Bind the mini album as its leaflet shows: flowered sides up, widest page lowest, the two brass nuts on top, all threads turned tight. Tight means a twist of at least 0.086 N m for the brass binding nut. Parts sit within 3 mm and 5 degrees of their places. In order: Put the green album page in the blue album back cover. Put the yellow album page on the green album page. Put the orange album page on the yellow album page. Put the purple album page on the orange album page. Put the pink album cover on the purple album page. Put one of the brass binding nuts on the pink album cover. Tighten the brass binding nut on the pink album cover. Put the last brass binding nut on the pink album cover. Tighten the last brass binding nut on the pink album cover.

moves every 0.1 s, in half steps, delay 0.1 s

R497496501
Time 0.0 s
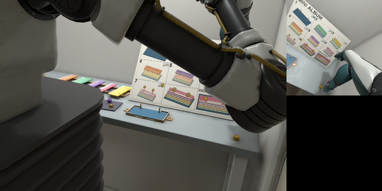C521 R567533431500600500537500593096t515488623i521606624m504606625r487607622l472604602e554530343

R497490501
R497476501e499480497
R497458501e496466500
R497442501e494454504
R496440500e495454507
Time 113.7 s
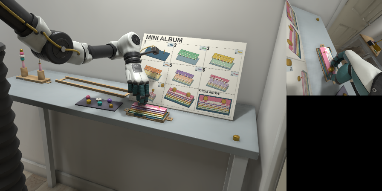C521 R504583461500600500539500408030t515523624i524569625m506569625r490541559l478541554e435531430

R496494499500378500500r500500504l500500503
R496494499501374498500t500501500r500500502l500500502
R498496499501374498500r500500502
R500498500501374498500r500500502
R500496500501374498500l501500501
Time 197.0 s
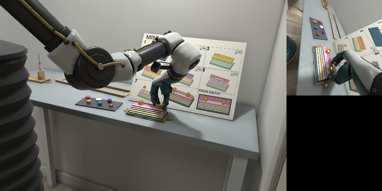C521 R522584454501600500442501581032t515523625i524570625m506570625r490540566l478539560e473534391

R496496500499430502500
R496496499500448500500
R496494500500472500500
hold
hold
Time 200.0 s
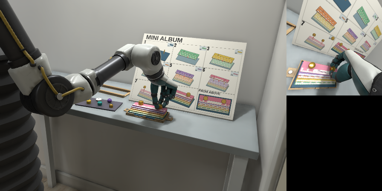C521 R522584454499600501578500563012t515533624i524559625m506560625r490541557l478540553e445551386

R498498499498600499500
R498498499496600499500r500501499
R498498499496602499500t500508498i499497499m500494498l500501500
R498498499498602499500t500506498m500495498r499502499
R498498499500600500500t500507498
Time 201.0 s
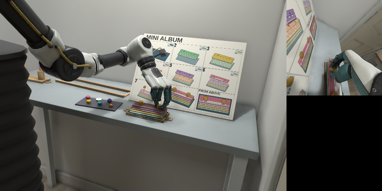C521 R522584454500600501560500420012t515532624i524559625m506559625r489543556l478542551e449537418

R496496499499562502500
R496496499499526502500
R496496499500506500500
hold
Rt502509498
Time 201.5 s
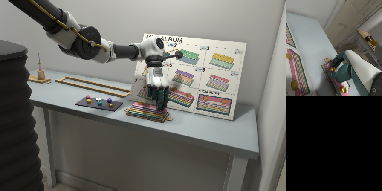C521 R522584454500600500519500402012t514531624i524559625m506559625r489543556l478542551e458525426

Rt502510498m500495498
R496496499502498501500t501505499i499499500m500497499
R496494499502496501500t500499500i500499500m499500500
R494492498500494500500t500497500i500502500m500502500
R496492499500490500500t499496500i500504500m500504500
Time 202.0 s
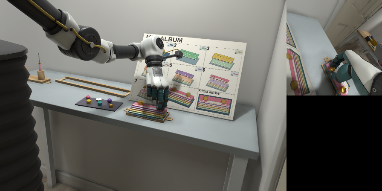C521 R522584454500600500520500402014t514530624i524559625m506559625r489543556l478542551e457525426

R496492500501478498500t500492500i500510500m500510500r500499502l500499501
R498494499501460498500i500510500m500509500r500500504l501498504
R497496501500434500500t501497500i500507500r500499504l500499503
R498496499500404500500t501500500r501497504l501498505
R498496499500384500500r501497504l500500503
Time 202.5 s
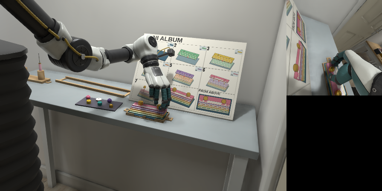C521 R522584454499600501552501414032t514523624i524570625m506570625r490542560l478541554e452533421

R497494497499376497500r500500503l500500503
R499494497499374497500r500501504l500500502
R499496497501374498500r500500502
R500498500501374498500r500500502
R500496500501372498500r500499501l501500501
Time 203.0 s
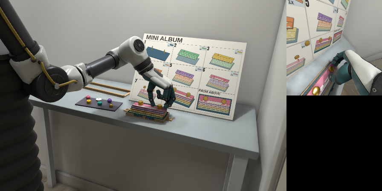C521 R522583454499600500600501501032t515523624i524571625m506570625r490541565l478540558e440548401

R499496502503376499500r500500501
R499496502502378501500
R499496502502382501500l500499501
R499496502502382501500
R497496501501382503500
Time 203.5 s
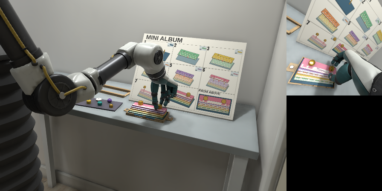C521 R522583454501600499542500591032t515523624i524571625m506570625r490540566l479539560e455548379

R497496501501382503500
R499494502501384503500
R499494502501386503500
R499494502501386503500
R497494501501398503500
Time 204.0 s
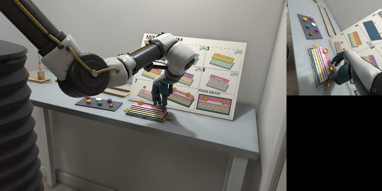C521 R522584454501600500457501590032t515523624i524571625m506570625r490540566l478539560e470538384

R496494500499416502500
R496496500497428501500
R496496500499438502500
R496498500500460500500
R494500498
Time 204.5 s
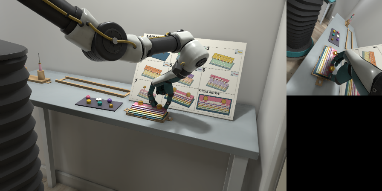C521 R522584454500600501411500545032t515523624i524571625m506570625r490540566l478539560e478522407

hold
hold
hold
hold
Rt500501500m501499500
R496496499500500500500t500505500i500496500m501495500
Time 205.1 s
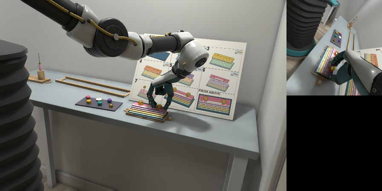C521 R522584454500600500410500543031t515524624i524570625m506570625r490540566l478539560e479520409

hold
Rt501500500m500495500
R496498500t500499500i500496500m500495500
Ri500496500m500495500
Rt500499500i500496500m500495500
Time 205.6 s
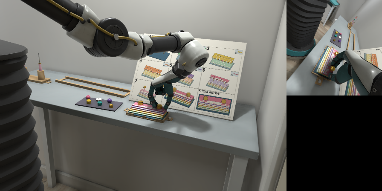C521 R522584454500600500410500543025t515524624i524565625m507563625r490540566l478539560e479519409

Ri500496500m500495500
Ri500496500m499500500
Ri500496500
Rm500501500
Rt501512498i499496499m500494498r500500499l501500499
Rt502521495i498492497m500489496r500500497l501500497
Rt502525493i498489496m499488495
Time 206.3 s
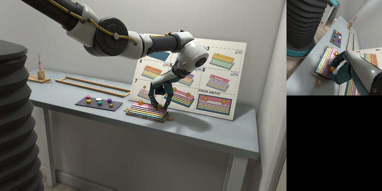C521 R522584454500600500410500543016t515528624i524560625m506558625r490540566l479539559e479519409

Rt502520493i498490496m499490495r500500497l501500497
Rt502522493i498488496m499488495r500500497l501500497
Rm500488495
Rr500500497l500500498
Rt502521492m500488494r500500497l500500498
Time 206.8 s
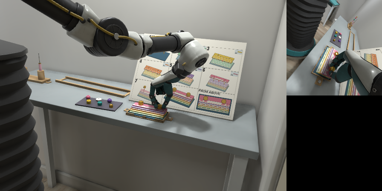C521 R522584454500600500410500543010t516532624i524558625m506556625r491540561l480539555e479519409

hold
R497496497500502500500
R497498497500514500500r499501498l500501499
R499498497500530500500
R499498497500550500500
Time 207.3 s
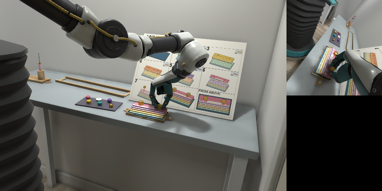C521 R522585454500600500412500548010t515532624i525558625m507556625r490540558l479540553e479520408

R499498497500564500500r500501499l500501499
R497498497500578500500
R497498497500584500500
R496498499500588500500m499487493r500501499l500501499
R496498499500590500500
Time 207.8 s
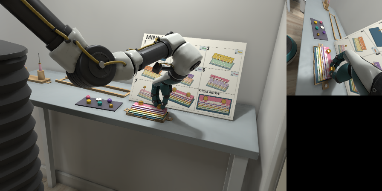C521 R522585454500600500453500588010t515532624i525558625m507557625r490541557l478541551e473534390

R496498499500590500500
R496498499500590500500
R494498498500590500500
R494498498501584498500
R496498499501570498500t507521492m498485493r500501500
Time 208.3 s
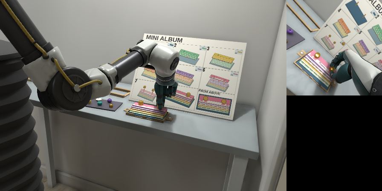C521 R522584454500600501526500597010t512532623i524557625m508558625r490542556l478542551e461545378

R496498499498554499500
R497498497498546499500t510521492m497484492
R497498497500544500500
R497498497500542500500t511522492
R496496499500542500500
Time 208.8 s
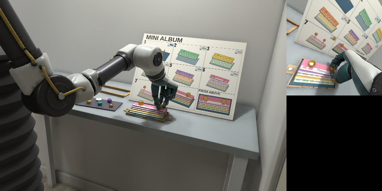C521 R522585454500600501564499577009t511533623i525557625m505556625r490543556l478542551e450549381

R496496500500542500500t511520493i496488495m500488494
R495496502500540500500
R495496502500526500500i496486494
hold
hold
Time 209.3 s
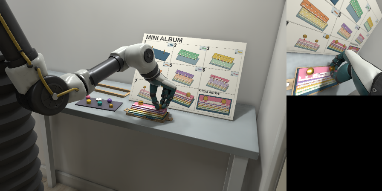C521 R522585454500600501583499556008t512533623i524559625m504555624r490543556l478542551e444551386

Rt511519494i497487495
R497494501t506509498i498494498m501495498
R497492501498498499500t500499500i500501500m500501500
R497490501500492500500t500498500i500502500m500502500
R498492499500486500500t500496500i500504500m499504500
R498494499500472500500t502490500i500510500m499513500r500499502l500499502
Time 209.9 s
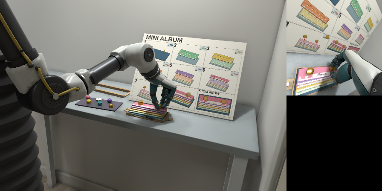C521 R522584454500600500582500558012t511532623i524561626m504556625r490543556l478542551e445551386

R498494499500454500500t503490501i500511500m501516500r500499504l500499503
R498492499500432500500t503495501i500507500m502512500l501497504
R498494499500416500500m502504500r500499506l501499505
R498496499500408500500i500499500
R498500499500412500500r500499505l500500503
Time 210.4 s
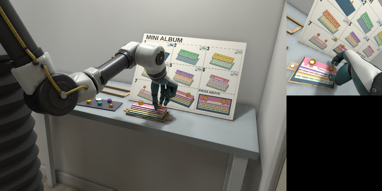C521 R522583454500600500549500587034t514523624i524571625m506572625r490541561l479539555e454548379

R499500502502442501500
R499500502502474501500l500500502
R497500501
hold
Rr500500501
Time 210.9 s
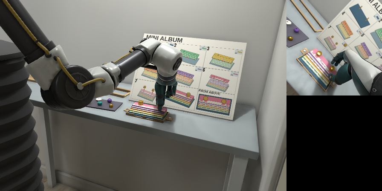C521 R522584454500600500509500600032t515523624i524570625m506571625r490540565l478539559e462544378

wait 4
R497498501
hold
hold
hold
Rt500504500i500494500m500496500
hold
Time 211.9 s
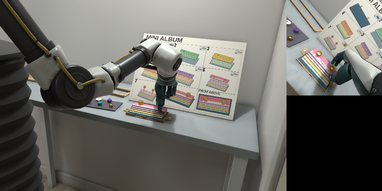C521 R522585454500600500509500600032t515523624i524570626m506571625r490540566l478540559e462544378

Rt500504500i500494500m500496500
Rt500499500i499494500m500496500
Ri500494500m500496501
Ri500494500m500496500
Ri500499499m500495500
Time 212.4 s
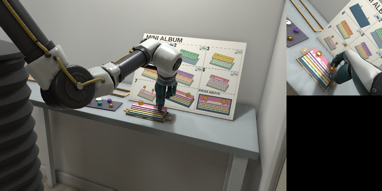C521 R522585454500600500509500600023t515525624i524562626m506565625r490540566l478540559e462544378

Rm500495500
Rm500495500
Rm500495500
Rm501495500
Rt501506499i499498500m500498499r500500499
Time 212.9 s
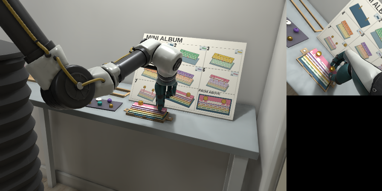C521 R522585454500600500509500600020t515525624i524561625m506558626r490540566l478540559e462544378

Rt501512498i499495499m500496497r500500497l501500498
Rt501516496i499494498m499494496
Rt501514496i499493497m500493496r500500497l501500497
Rt501514496i499492497m500492496r500500497
Rt501512496m500494497l500500498
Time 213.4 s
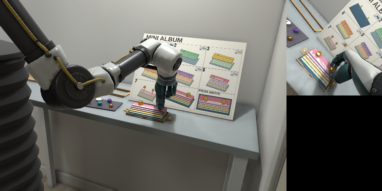C521 R522585454500600500510500600012t516532623i524561625m506557624r491540562l479540556e463544378

Rt501514496i498489497m499492497r500500497l500500498
Rt501517495i498488496m499491496l500500498
R496496499500502500500t502520493i498486495m499489495r499500497l500501498
R496496499500516500500m500490495l500501498
R496498499500530500500t502522492i498485495m500489495r500501497l500501498
R496496500501538498500r500501498l500501498
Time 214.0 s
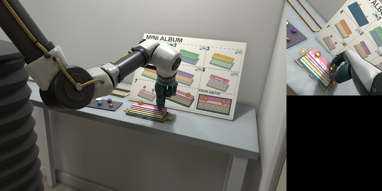C521 R522585454500600500519500598010t515532623i525560625m506555625r490540558l478541553e461545378

R496498500501540498500
R496498499500542500500
R496498499500542500500t505522492i497488495r500501499
R496498499500542500500
R496498499500538500500t509522492m498488494r500502499
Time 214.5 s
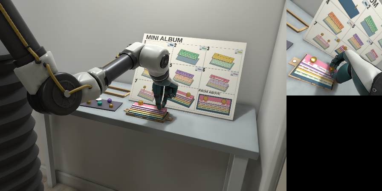C521 R522585454500600501551499586009t510532623i525557625m507556625r490542556l478541551e453548379

R496498499500526500500
R496498499498512499500
Rt512522492i496488495
hold
Ri496485494m501492496
